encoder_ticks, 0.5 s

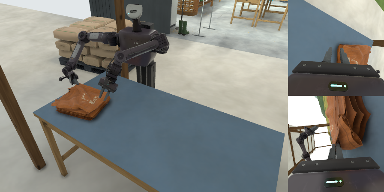R joints 70 88 -116 86 24 66 -19, 444 -371 93, 40 90 -19, -8 -17 -98, 2. L joints 119 20 -124 73 -45 27 -18, 673 63 230, 33 -33 -88, 7 -93 37, 25. Torso joints 681. Base. Camera 1504 756 962, -74 -36 -57, -43 90 -1
2844,3053,730,3031,2321,2795,1828,2,3406,2273,637,2873,1539,2357,1848,25,681,0,0,2048

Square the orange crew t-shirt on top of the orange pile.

2827,3014,740,2982,2359,2819,1863,0,3406,2273,637,2874,1539,2357,1848,25,681,0,0,2048
